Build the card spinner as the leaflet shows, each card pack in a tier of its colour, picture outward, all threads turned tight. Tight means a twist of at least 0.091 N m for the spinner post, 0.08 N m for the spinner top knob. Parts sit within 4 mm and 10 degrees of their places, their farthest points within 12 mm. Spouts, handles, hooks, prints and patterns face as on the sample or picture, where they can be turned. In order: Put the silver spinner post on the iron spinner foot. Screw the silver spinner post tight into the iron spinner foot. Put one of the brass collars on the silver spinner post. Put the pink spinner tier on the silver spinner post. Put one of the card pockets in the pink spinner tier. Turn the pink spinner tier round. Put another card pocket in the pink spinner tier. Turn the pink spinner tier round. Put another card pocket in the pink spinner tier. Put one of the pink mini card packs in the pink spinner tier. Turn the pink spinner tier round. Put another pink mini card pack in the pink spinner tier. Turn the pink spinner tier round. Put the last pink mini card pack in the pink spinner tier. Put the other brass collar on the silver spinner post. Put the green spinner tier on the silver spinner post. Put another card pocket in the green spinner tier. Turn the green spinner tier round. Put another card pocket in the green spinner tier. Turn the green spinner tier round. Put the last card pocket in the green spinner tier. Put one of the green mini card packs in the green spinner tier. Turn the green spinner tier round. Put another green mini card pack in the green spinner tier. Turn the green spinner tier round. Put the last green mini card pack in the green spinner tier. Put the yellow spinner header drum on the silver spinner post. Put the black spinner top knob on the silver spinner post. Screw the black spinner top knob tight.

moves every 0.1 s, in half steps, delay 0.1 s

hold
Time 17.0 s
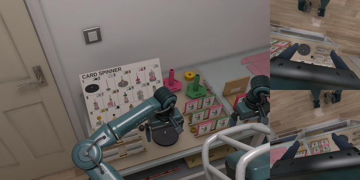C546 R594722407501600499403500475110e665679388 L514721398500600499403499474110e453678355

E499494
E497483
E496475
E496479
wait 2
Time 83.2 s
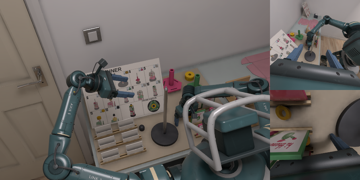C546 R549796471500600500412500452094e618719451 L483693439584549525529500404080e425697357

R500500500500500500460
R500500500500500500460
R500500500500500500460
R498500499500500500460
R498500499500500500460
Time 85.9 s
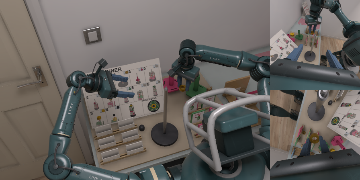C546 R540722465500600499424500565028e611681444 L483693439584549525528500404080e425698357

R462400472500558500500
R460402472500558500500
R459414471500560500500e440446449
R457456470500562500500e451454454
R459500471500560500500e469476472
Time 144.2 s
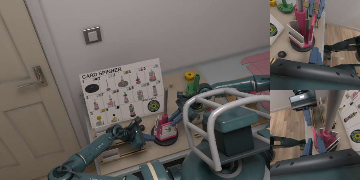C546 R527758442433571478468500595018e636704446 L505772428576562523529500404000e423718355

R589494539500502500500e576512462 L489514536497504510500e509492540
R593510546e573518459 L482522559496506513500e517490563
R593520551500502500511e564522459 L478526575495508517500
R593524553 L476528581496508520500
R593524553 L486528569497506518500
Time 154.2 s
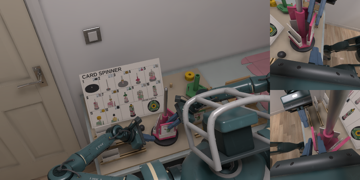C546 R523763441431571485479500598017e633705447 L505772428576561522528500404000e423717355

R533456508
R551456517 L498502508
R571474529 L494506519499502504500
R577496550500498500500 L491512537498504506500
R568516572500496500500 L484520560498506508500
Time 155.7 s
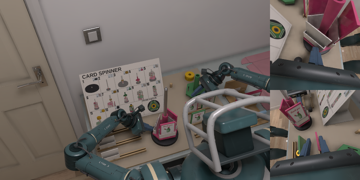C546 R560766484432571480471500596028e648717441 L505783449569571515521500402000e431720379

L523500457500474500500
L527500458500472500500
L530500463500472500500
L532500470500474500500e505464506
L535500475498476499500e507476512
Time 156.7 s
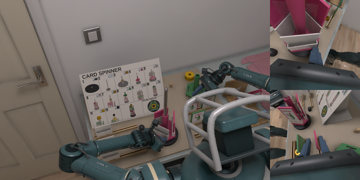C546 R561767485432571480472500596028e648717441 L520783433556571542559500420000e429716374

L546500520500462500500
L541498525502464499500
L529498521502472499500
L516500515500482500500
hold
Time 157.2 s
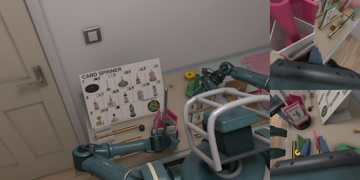C546 R561767485432571480472500596028e648717441 L531783437541571558581500442000e437732385

hold
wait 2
L500500500
hold
hold
R498510499 L503496488e499496502
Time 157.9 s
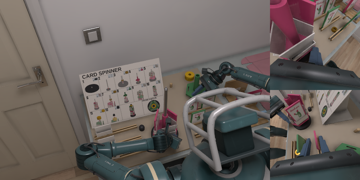C546 R561767485432571480472500596028e648717441 L532783438539571559583500444000e438733386

R496522501 L505492476e494494498
R494538500 L496484465501510498500
R492546498500498500500 L480480461503522497500
R492540498 L457478469504536495500
R494528498500500500497 L442478483504546495500
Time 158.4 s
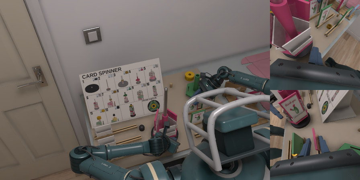C546 R559775484432571479471500596028e646720442 L530779430547570555576500435000e434730381

R498514499500500500496 L449480495504538493500e468420440
R500506500500500500497 L465486500504524495500
L475492499501520496500
R500500500500500500497 L475492499501518498500
L473492500502518499500
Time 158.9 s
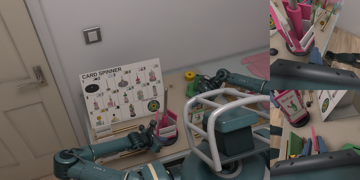C546 R559778484432570479471500596019e645722443 L518776429563566541555498417000e426712367

R500500500500500500497 L471492500503518497500
L465490500503522497500
R500498500500500500497 L460488494503528497500
L461488492503530497500
R500500500500500500497 L470490495503524497500
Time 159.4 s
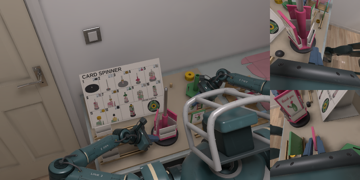C546 R559778484432570479471500596013e645722443 L509773429572563529537500407000e424712359

L482492497503514497500
R500500500500500500497 L492496498501506498500
L498500499
hold
hold
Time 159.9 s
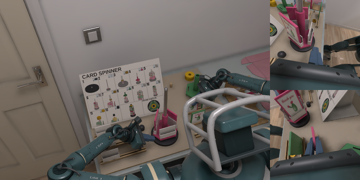C546 R559778484432570479471500596007e645722443 L505772428576561522528500404000e423715356

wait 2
R500488500
R500472500
R500446500
R500424500
R500408500
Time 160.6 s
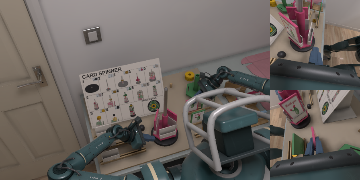C546 R559772484432570479471500596007e646719442 L505772428576561522528500404000e423715356

R501406498
R496410484e508456494
R491422466 Le501506496
R483460437
R476500412500500500500
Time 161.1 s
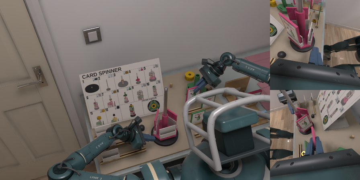C546 R558748481432570479471500596007e649709441 L505771428576561522528500404000e423716356

R471518400
R472518398
R469518401500502500500
R465518406
R456518424e485488510
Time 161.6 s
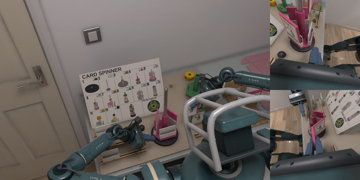C546 R550751455432571480472500596007e656709436 L505772428576561522528500404000e423716356

R447516445e464488523
R439512465e449490531
R433510480e440490534
R431510488e436490533
R434510489e435492529
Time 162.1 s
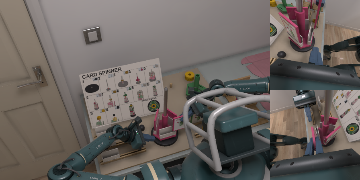C546 R535754442432571480472500596007e646706442 L505772428576561522529500404000e423716356

R450508492e448494520
R466504496e465496513
R482502499e486500506
Re493500502
hold
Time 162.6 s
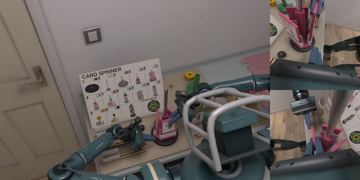C546 R523756440432571480472500596007e634704447 L505772428576561522528500404000e423716356

R502498501
hold
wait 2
R496504505
R495508509
R496512507
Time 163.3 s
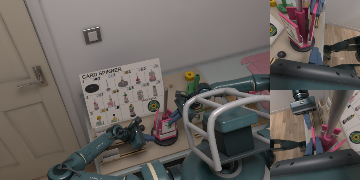C546 R523756441432571481472500596007e634704447 L505772428576561522529500404000e423716356

R498514501
R501520498
R501522498
R501522496
R501520496
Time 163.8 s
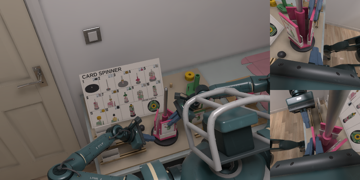C546 R523761441432571480472500596007e633707448 L505772428576561522529500404000e423716356

R501512498
hold
hold
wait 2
R500500500500500500511
hold
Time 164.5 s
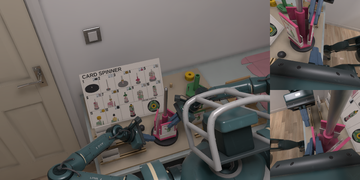C546 R523764441432571480472500596007e633708448 L505772428576561522529500404000e423716356

hold
hold
R502494499 L498494501
R508484500 L495484503
R519470506 L491464503501500498500
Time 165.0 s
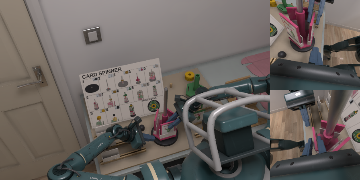C546 R523763441432571480472500596018e633708448 L505771428576561522528500404000e423716356

R536454513 L486442506501500496500
R555456518497502497500 L479422508501500496540
R572476523494508492500e561488470 L473406513502500494540
R572500523490520485500 L473398515502500494540
R561520520483532472500 L471396514502500494540
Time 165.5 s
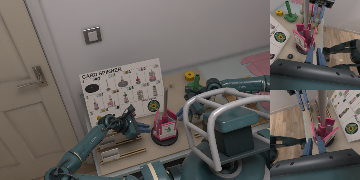C546 R537754445434573481477504597018e644705443 L500751431578558523529500404016e422713351

R551530519477542464526 L471396512502500494540
R551534519476548460500 L471396512502500492540e502472499
R553534520478552460500 L471396512502502492540
R554534520480554461500 L471396514502502494532
R554534520484556462500 L471396514502500494500
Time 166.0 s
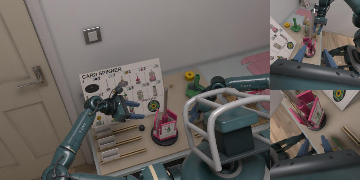C546 R551762450455589489523523594044e647698440 L492723434581554524528500404061e422706350

R554532520489558461500 L471396514502500494500
R553532518492560462500e479466500 L474402511502500494500
R553532518494560465500e477468501 L478414512502500494500
R553530518497558468500e480480503 L483434509
R551528519499556468500e485502508 L488456507
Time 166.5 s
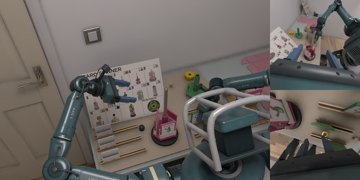C546 R566771455484599497575514565044e643691439 L485697438584549525528500404080e424700355

R540536514501546475500e486516513 L493478504501500498500
R523554507501530484500e489534517 L498492501
R512556503500514492500e495540515
R504544501
R500524500
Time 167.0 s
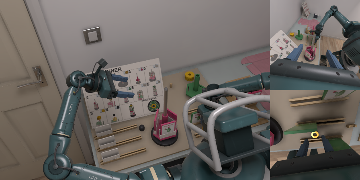C546 R574783458500600500592500540044e640696443 L483693439584549524528500404080e425698357

R500510500
R500502500 L500500500
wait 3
R500500500
hold
hold
R500508500
R500518500
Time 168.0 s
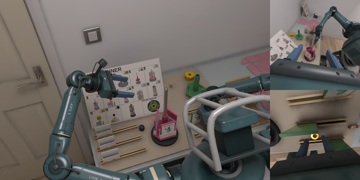C546 R574785458500600500592500540044e640698443 L483693439584548524528500404080e425698357

R501530498
R501538498
R501536498
R500530500e501524504
R500522500e503526503
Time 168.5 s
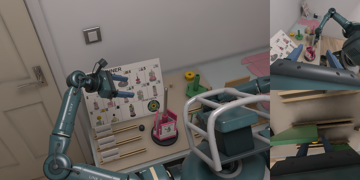C546 R574794457500600500592500540044e638702445 L483693439584549524528500404080e425698357

R500518500e501522502
Re502510501
hold
R500502500500500500460
R500502500500500500460
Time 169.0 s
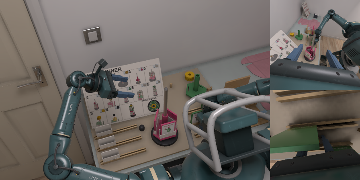C546 R574796457500600500592500540043e639706445 L483693438584549524528500404080e425698357

R498502499499500502461
hold
hold
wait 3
R500490500
R500472500
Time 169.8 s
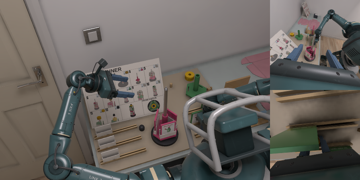C546 R574796457500600500592500540031e639706445 L483693439584548524528500404080e425698357

R500444500
R501424498
R500414500501500498500
R498410499
R490406499500492500500e501458488
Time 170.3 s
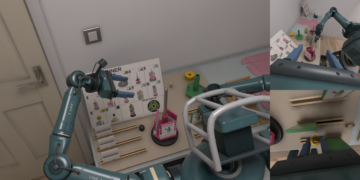C546 R574779457500600500592500540031e642700443 L483693439584548524528500404080e425698357

R480404496500484500500e490454491
R464402494500474500500
R452398492500464500500
R448396493501460498500
R448396493501460498500
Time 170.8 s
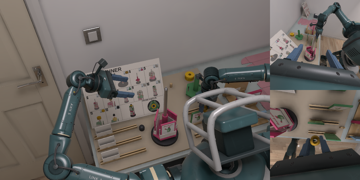C546 R565752456500600500580500560031e639688441 L483693439584548524528500404080e425698357

R446396492500460500500
R446394492500460500500e447456495
R446396492500460500500e444456492
R444398492500460500500e438460492
R431410492500458500500e425466492
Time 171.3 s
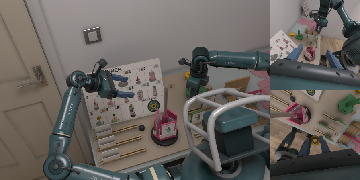C546 R551723454500600500553500585031e625677440 L483693439584549524528500404080e425698357

R415422490500458500500
R404434486500460500500
R402444486500460500500
R410458488500464500500
R423472492502470501500
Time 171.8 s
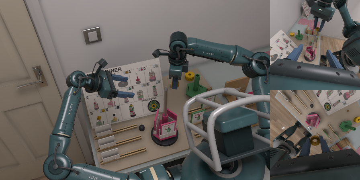C546 R527704451500600500517500599031e600670437 L483693439584549525528500404080e425698357

R453498497502482501500
R484518499
R499518502
R502506501
hold
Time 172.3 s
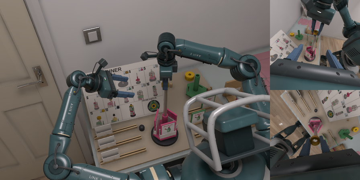C546 R519705451500600500506500600031e589671435 L484693439584549524528500404080e425698357

hold
hold
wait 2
R505506504
R508514507
R507524506
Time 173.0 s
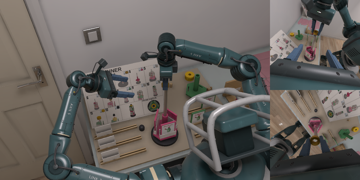C546 R519705451500600501506499600031e589671435 L483693439584548525528500404080e425698357

R502528501
R500528500
R500522500
R500514500
hold
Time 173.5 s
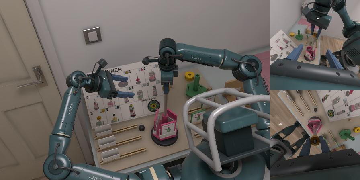C546 R520712451500600501506499600031e591674438 L483693439584548525528500404080e425698357

hold
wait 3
R500510500499500502508
R500522500501500504500
R500522500500500515500
R498514501500500527500
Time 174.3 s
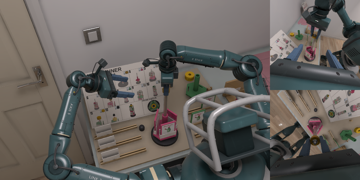C546 R520715451499600501506499600031e593675439 L483693439584548524528500404080e425698357

R498508499502500534508e566512517
R498506499502500536500e567514514
R498506501502500534500
R498508501501500534500
R498506499500500535500
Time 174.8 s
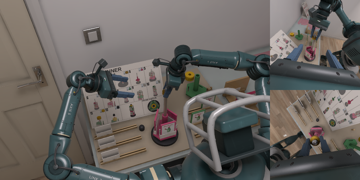C546 R519718451470595503506499600032e609679443 L483693439584548525528500404080e425698357

R498506499502500536500
R498506501502500534500
R498504501502498534500
R500504500502500534500
R500506500500500535500
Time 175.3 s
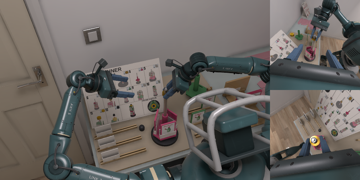C546 R519719451441581504506499600031e624688445 L483693439584548524528500404080e425698357

R500512500501500534500
R500520500502500530500
R500536500
R498556499499500502508e503518503
R498572499499500496500
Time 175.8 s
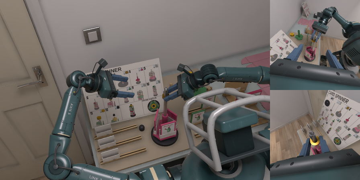C546 R519724451422563505507500600029e636699445 L483693439584549524528500404080e425698357

R498580499
R498582499
R498580499
R498566499
R500548500
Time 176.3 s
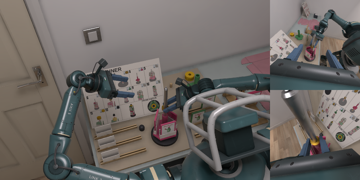C546 R519745451423564505507500600029e635707447 L484693439584549524528500404080e425698357

R500530500
R498522499e498504501
R498510499
hold
hold
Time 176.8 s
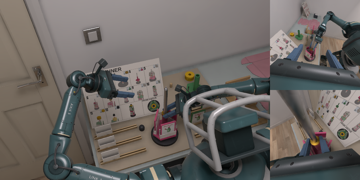C546 R519753451423564505507500600029e635710447 L484693439584549524528500404080e425698357

hold
hold
R498500499500500500513
hold
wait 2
R506496502
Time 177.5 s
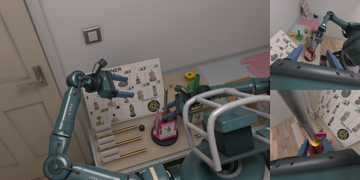C546 R518753451424564505507500600042e635710447 L483693439584548525528500404080e425698357

R513490500
R525474499
R542458498
R556450502
R562452510
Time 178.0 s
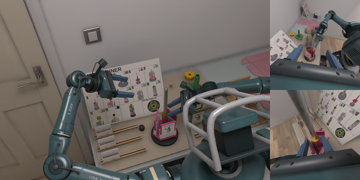C546 R525746451423564505507500600042e640708445 L483693439584548524528500404080e425698357

R562472531500502500500
R562500560500506500500
R561522583500510500508e538520476
R561530591500510500500e529516479
R561530591500510500500 Le501496498
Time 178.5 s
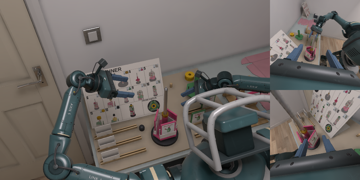C546 R542744465424564509512500599050e654710437 L483693439584548525528500404080e425698357

R561528591500510500500
R561530591501510498500
R561532591501510498500
R559528590502510501500
R559530588500510500500
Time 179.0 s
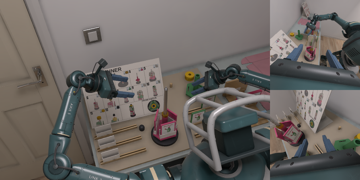C546 R559752489425564515520500598050e658714434 L483693439584548525528500404080e425697357

R561530589500510500500
R559530588500510500500
R557528583500510500500
R551524575501510498500
R539520558502508499500
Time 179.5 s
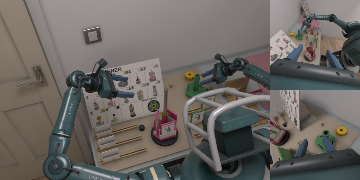C546 R575760512426564521529501596050e655720436 L483693439584549525528500404080e425697357

R526512539
R515506521500504500500
hold
hold
R500500500
hold
